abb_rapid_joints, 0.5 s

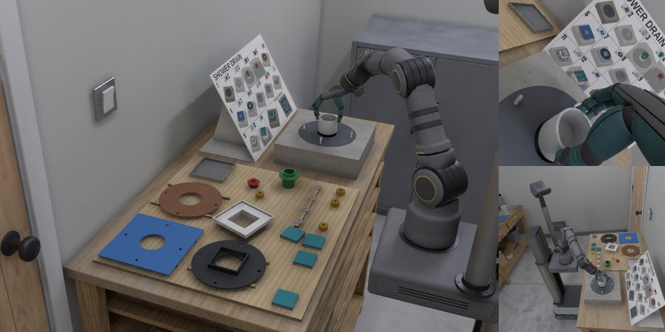R joints 34 25 -27 88 51 57 -80, 417 -344 124, 0 0 -100, 100 -2 0, 52, tips 13 7 105, 18 71 105, 3 71 105. Torso joints 507. Base. Camera 64 1361 947, 29 -81 -50, -94 -35 2
MoveAbsJ [33.8,25.3,-26.8,88.3,51.2,56.8,-80.1], vmax, fine, tool0;
g_MoveTo 51.6;
Set_thumb [12.8,6.7,104.6];
Set_index [17.9,70.8,105.3];
Set_middle [3.2,71.1,105.1];
Set_torso [507.1];
Set_base [0.0,0.0,0.0];

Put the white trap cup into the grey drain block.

MoveAbsJ [34.5,26.5,-25.8,90.6,53.2,54.3,-83.1], vmax, fine, tool0;
g_MoveTo 37.2;
Set_thumb [13.0,21.0,103.4];
Set_index [17.0,61.5,105.2];
Set_middle [3.4,65.8,104.4];
Set_base [0.0,-0.1,0.0];
